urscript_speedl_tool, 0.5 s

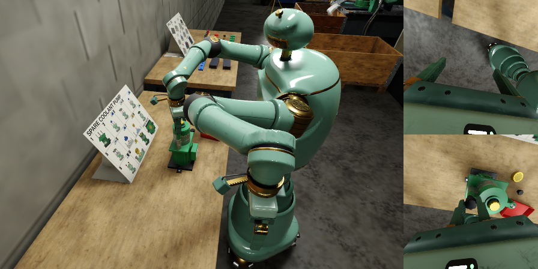R -90 611 802, 0 100 0, -26 0 97, 25. L 126 493 308, 0 100 0, 10 0 99, 110. Base. Camera 853, 1 63 78, 100 -2 0

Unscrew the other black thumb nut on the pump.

speedl(in_tool([0.000, -0.001, 0.000, 0.00, 0.00, -0.01]), a=5) # right
rq_move(169) # right
speedl(in_tool([0.000, 0.000, 0.000, 0.00, 0.00, 0.00]), a=5) # left
rq_move(0) # left
set_base([0.000, 0.000, 0.000])
